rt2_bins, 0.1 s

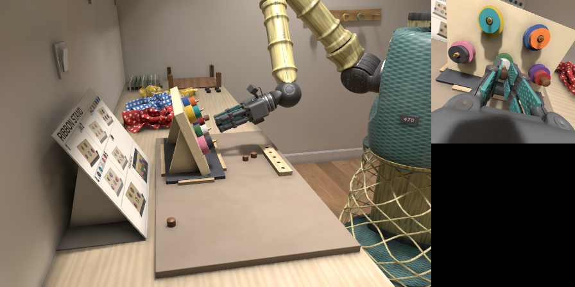R 676 -438 915, 72 -60 -34, -64 -77 0, 15. Base. Camera 1474 235 1262, -70 -61 -37, -65 76 -2

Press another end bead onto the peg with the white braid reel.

0 131 125 125 127 128 128 255 128 128 128
